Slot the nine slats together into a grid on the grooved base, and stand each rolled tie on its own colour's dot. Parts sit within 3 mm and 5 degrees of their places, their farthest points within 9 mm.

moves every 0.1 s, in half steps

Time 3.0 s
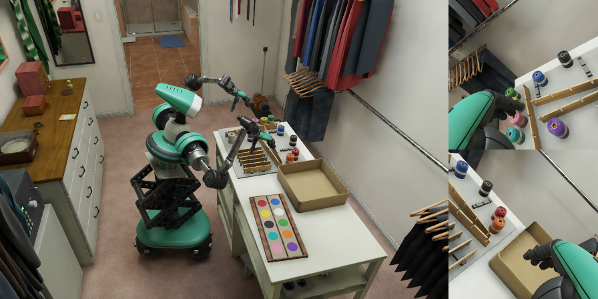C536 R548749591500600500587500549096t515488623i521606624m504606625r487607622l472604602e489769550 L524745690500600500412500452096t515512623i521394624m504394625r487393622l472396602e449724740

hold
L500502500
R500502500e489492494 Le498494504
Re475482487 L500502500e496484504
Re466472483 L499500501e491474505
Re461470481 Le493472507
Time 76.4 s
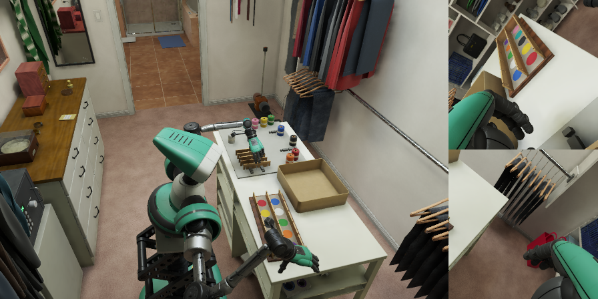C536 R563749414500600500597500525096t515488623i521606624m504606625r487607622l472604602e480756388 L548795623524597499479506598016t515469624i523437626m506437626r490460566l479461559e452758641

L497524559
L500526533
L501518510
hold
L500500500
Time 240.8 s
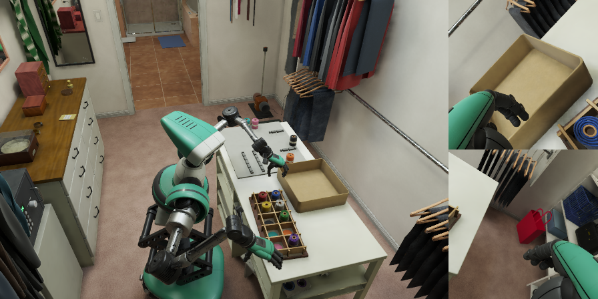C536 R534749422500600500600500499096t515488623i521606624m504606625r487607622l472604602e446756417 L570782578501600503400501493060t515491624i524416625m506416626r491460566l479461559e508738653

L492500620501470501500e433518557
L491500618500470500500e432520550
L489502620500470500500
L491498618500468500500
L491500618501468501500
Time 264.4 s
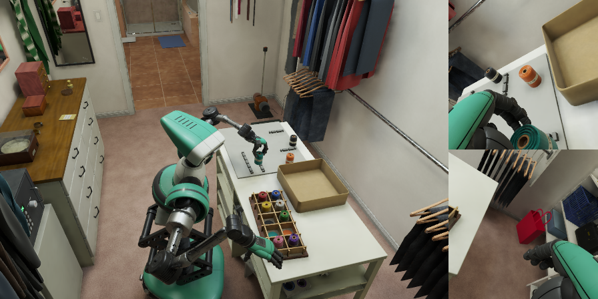C536 R533749422500600500600500499096t515488623i521606624m504606625r487607622l472604602e446756417 L551779612501600501413501450035t515479625i524428625m507430625r490459565l478461558e480749671

L510504352497550503500e591466461
L510502352499550501500e592464453
L510500352497550500500e592468441
L510500352497550500500e589470434
L510500352496548501500e586474423
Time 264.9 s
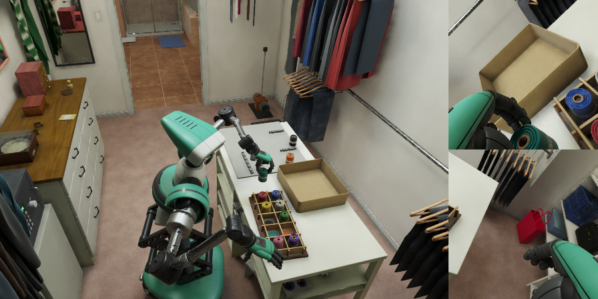C536 R534749422500600500600500499096t515488623i521606624m504606625r487607622l472604602e446756417 L553779574501600501400501492035t515479625i524428625m507430625r490459565l478461558e504740657

L511502350499546501500e583476415
L511500350499546501500e577480407
L511502350497544500500e568488402
L510500352497542500500e561494397
L510502352497540500500e553498394
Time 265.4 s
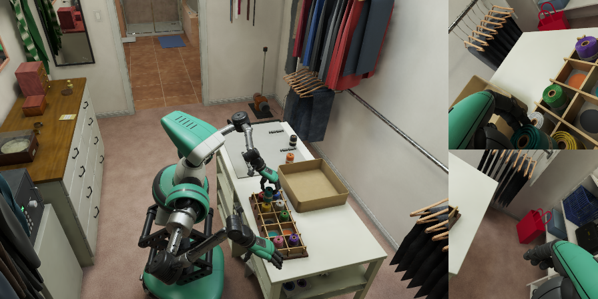C536 R534749422500600500600500499096t515488623i521606624m504606625r487607622l472604602e446756417 L556779537500600501405500530035t515479625i524428625m507430625r490459565l478461558e523735633

L510502352497538500500e544502388
L511502359497534500500e533502390
L508506372497530500500
L507510394497522500500
L505518418497516500500
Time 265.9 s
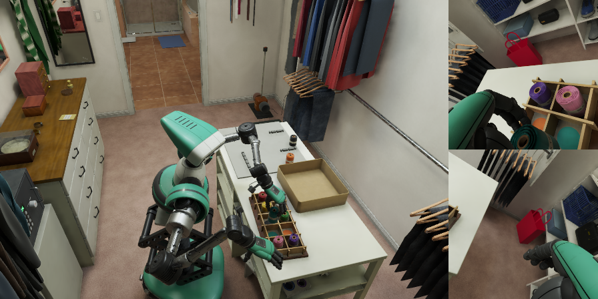C536 R534749421500600500600500499096t515488623i521606624m504606625r487607622l472604602e446756417 L558781505500600501416500554035t515479625i524428625m507430625r490459565l478461558e531736606

L503520444497512500500
L503522465497508500500
L501522480497506500500
L500520492
L500514497
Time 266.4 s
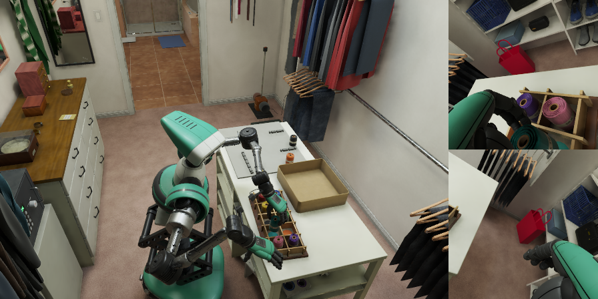C536 R534749422500600500600500499096t515488623i521606624m504606625r487607622l472604602e446756417 L559786498500600500419500559035t515479625i524428625m507430625r490459565l478461558e532740599

L500512500
hold
hold
L500500500
hold
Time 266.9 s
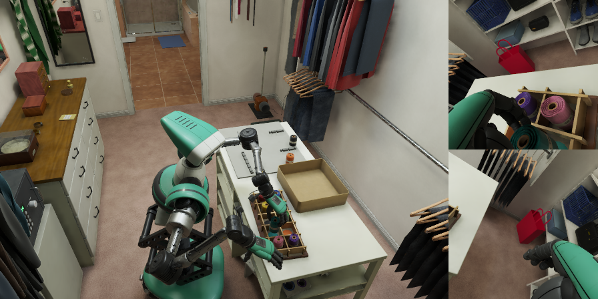C536 R534749422500600500600500499096t515488623i521606624m504606625r487607622l472604602e446756417 L559787498500600500419501559035t515479625i524428625m507430625r490459565l478461558e533741599

hold
L500506503499500501500e500498506
L498514504496500501500
L498522504
L499530501497500500500
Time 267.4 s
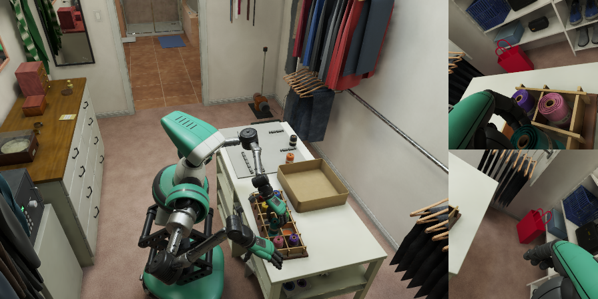C536 R534749422500600500600500499096t515488623i521606624m504606625r487607622l472604602e446756417 L559791499500600498419501559035t515479625i524428625m507430625r490459565l478461558e533742600

L500534500
L500536500
L500530500
L497524500
L497516500
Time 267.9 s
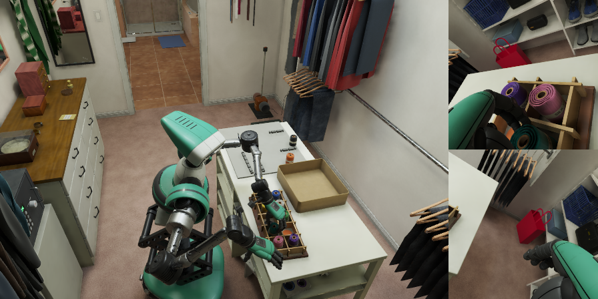C536 R534749422500600500600500499096t515488623i521606624m504606625r487607622l472604602e446756417 L559799499500600497419502559035t515479625i524428625m507430625r490459565l478461558e533746601

L500510500
hold
hold
hold
Lt499500500i500499500m500499500l501500501
Lt499505500i500495501m500494500r500500501
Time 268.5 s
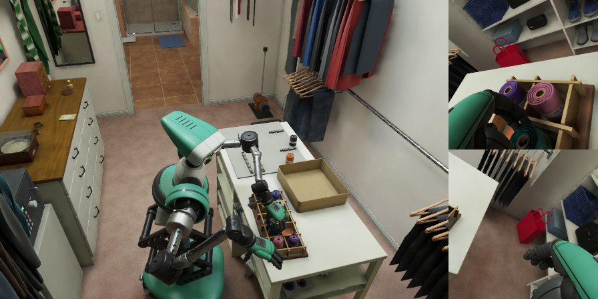C536 R534749422500600500600500499096t515488623i521606624m504606625r487607622l472604602e446756417 L559800499500600497419502559036t515479625i524427625m507429625r490459565l479461558e534747601

Lt500510500i500490500m500488500l500500501
Lt500511500i500490500m500488500l500500501
hold
hold
hold
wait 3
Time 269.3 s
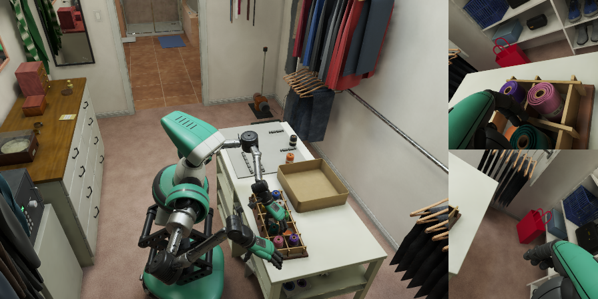C536 R534749422500600500600500499096t515488623i521606624m504606625r487607622l472604602e446756417 L559800499500600497419502559059t515490625i524416625m507416625r490459566l479461560e534747601

L499480501e499486501
L501460504e497478503
L507438523500494500500e495470518
L514430549500488500500e492468539
L524440578500484500500e489474563
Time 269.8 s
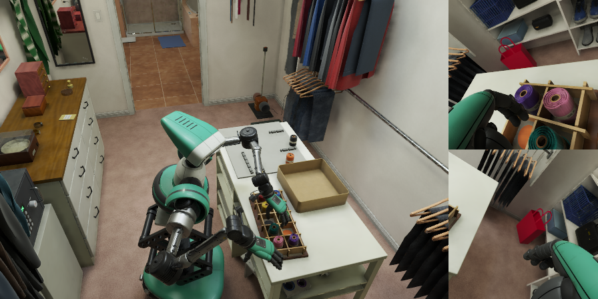C536 R534749421500600500600500499096t515488623i521606624m504606625r487607622l472604602e446756417 L560789503500600497417502555060t515491625i524416625m507416625r490459566l479461560e533741605

L531460598501482501500e486482577
L534476609501482501500e481490587
L533484612501480501500e477494585
L535492611500478500500
L535496611503476500500
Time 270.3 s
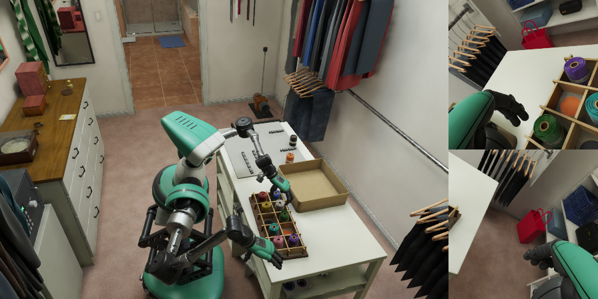C536 R534749422500600500600500499096t515488623i521606624m504606625r487607622l472604602e446756417 L569782531500600497408502540060t515491625i524416625m507416625r490459566l479461560e527739626

L535498611503476500500
L535498611501474501500e465504566
L535500614501474501500e461504564
L535500614503474500500e461508559
L535500611503474500500e462508553
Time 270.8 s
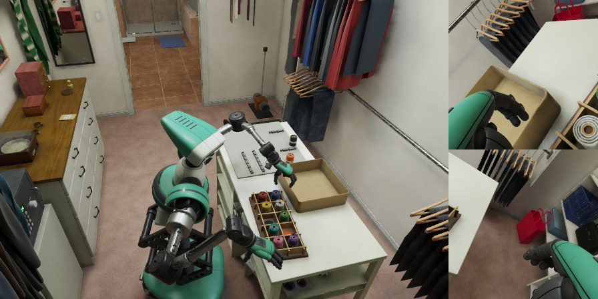C536 R534749422500600500600500499096t515488623i521606624m504606625r487607622l472604602e446756417 L578782560501600498402501518060t515491625i524416625m507416625r490459566l479461560e518741644

L535502611501474499500e462510547
L535498611500472500500e461510546
L535498611501472501500e465508536
L535500611501474501500e467508532
L535500611503476500500
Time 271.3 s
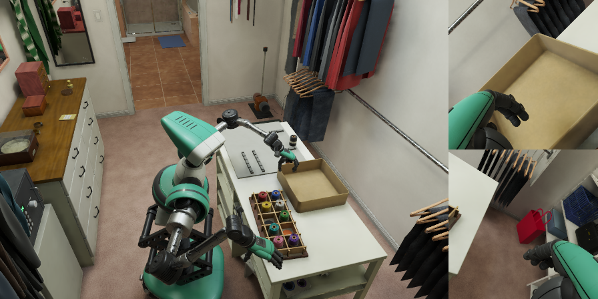C536 R534749422500600500600500499096t515488623i521606624m504606625r487607622l472604602e446756417 L587782589500600498400500494060t515491625i524416625m507416625r490459566l479461560e508743655

L535502611503474500500
L536498612501474499500
L536498612500476500500
L533500612500478500500e481502515
L535506611503480500500
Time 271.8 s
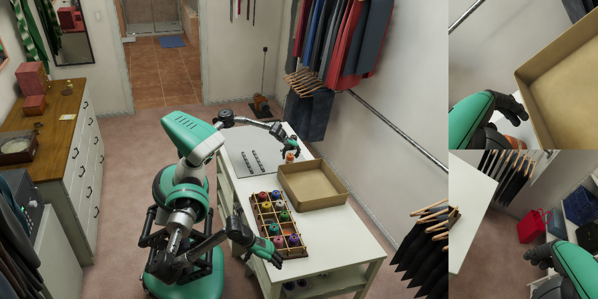C536 R534749422500600500600500499096t515488623i521606624m504606625r487607622l472604602e446756417 L596782618500600499404500473060t515491625i524416625m507416625r490459566l479461560e502746660

L534512607501482499500
L529526595501484499500
L521538575501486499500
L513542545501490499500
L506538519500494500500
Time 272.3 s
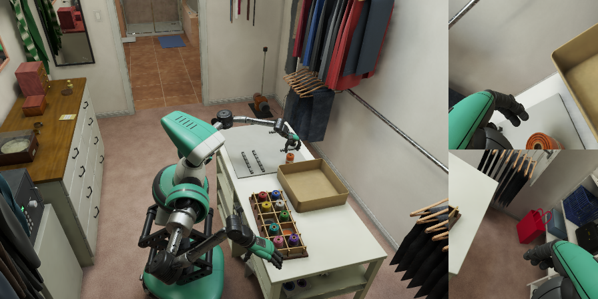C536 R534749422500600500600500499096t515488623i521606624m504606625r487607622l472604602e446756417 L603790640501600499408500460060t515491625i524416625m507416625r490459566l479461560e500749662

L501522504
hold
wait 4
L499498499
hold
L500498500
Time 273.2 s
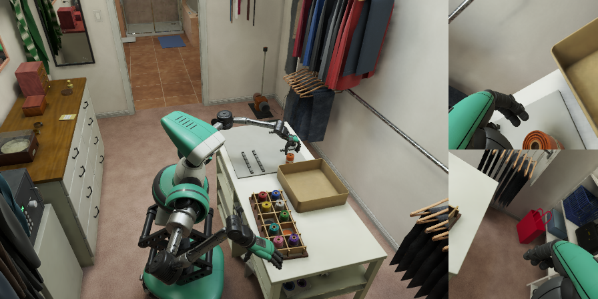C536 R534749422500600500600500499096t515488623i521606624m504606625r487607622l472604602e446756417 L603792640500600500409500459060t515491625i524416625m507416625r490459566l479461560e500750662

hold
hold
L500506500
L501514501
L500522503
L499526501
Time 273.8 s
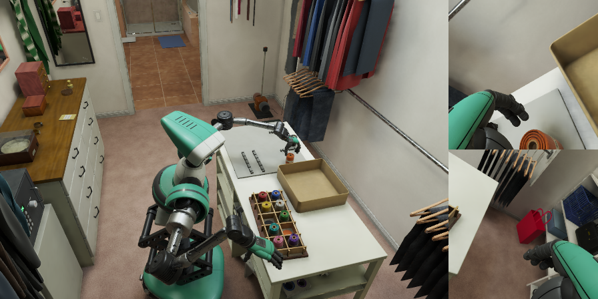C536 R534749422500600500600500499096t515488623i521606624m504606625r487607622l472604602e446756417 L603795640500600500409500459060t515491625i524416625m507416625r490459566l479461560e500751662

L499530501e499500501
L500528500
L500518500
L499512499
hold
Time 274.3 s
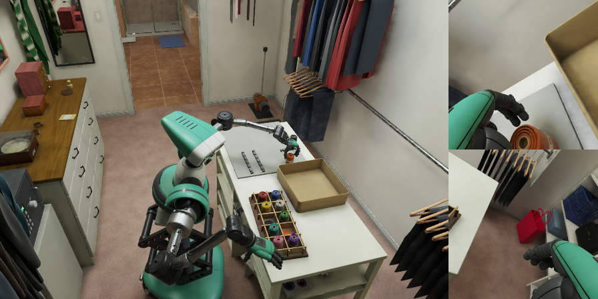C536 R534749422500600500600500499096t515488623i521606624m504606625r487607622l472604602e446756417 L603801640500600500409500459060t515491625i524416625m507416625r490459566l479461560e500751662

L500502500
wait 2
Lt500496500i500503500m500503500
Lt500494500i500509500m500509500
Lt500494500i500507500m500510500
Lt500495500i500505500m500505500
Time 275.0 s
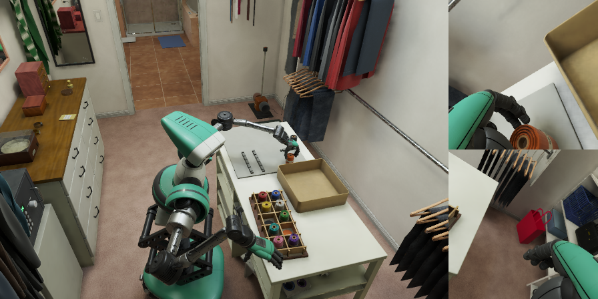C536 R534749422500600500600500499096t515488623i521606624m504606625r487607622l472604602e446756417 L603801640500600500409500459047t515486625i524423625m507423625r490459566l479461560e500751662

Lt500496500i500504500m500503500
Lt500496500
Lt500500499i500501500m500501500
Lt500495499i500502500m500504499r500500499l500500499
Lr500500497l500500497
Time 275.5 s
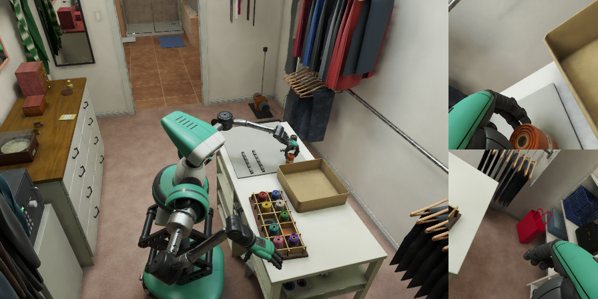C536 R534749422500600500600500499096t515488623i521606624m504606625r487607622l472604602e446756417 L603801640500600500409500459039t515481624i524427625m507427625r490459565l479461559e500751662

L500496500
L500492500i500502500r500500497l500500497
L500478500t500497500m500503500l500499498
L499458499500502500500
L499428496500506500500
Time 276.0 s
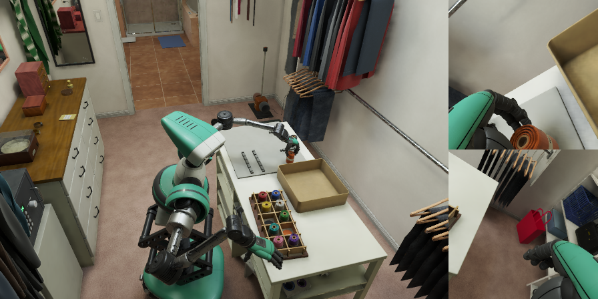C536 R534749422500600500600500499096t515488623i521606624m504606625r487607622l472604602e446756417 L603795640500600500408500460035t515479624i524429625m507429625r490459561l478460555e500751662

L498406489500510500500i500501500l501500501
L494396473500514500500r500500501
L491398454500516500500t500499500e509466489
L488416427500518500500r500500502l500501501e515466484
L483440406500520500500l500501501
